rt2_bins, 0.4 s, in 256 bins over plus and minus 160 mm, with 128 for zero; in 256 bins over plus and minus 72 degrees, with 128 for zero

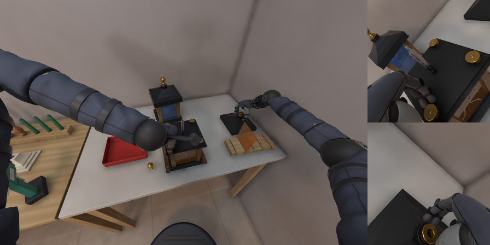R 712 -351 76, 2 0 -100, 95 31 2, 47, tips 15 16 124, 24 78 125, 6 78 126, -10 40 66, -22 39 60. L 414 48 178, 0 0 -100, -99 12 0, 31, tips 15 -24 125, 23 -70 126, 6 -70 125, -10 -40 66, -22 -39 59. Base. Head 0 45. Camera 132 0 590, 71 0 -70, 0 -100 0

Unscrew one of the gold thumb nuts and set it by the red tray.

0 128 128 128 128 128 128 129 128 128 128 128 128 128 128 128 128 128 128 128 128 128 128 127 129 128 129 129 59 172 128 128 128 128 128 128 128 128 128 128 128 128 128 128 128 128 128 128 128 128
